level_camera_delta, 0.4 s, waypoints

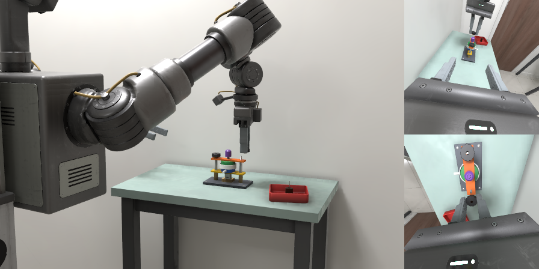R 122 268 1407, 0 100 0, 24 -1 97, 24. L -134 247 1514, 89 26 -37, -38 0 -92, 70. Base. Camera 379, 0 16 99, 100 -1 0

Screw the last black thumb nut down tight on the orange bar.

R490501504499446500476 L500500500 B500500500
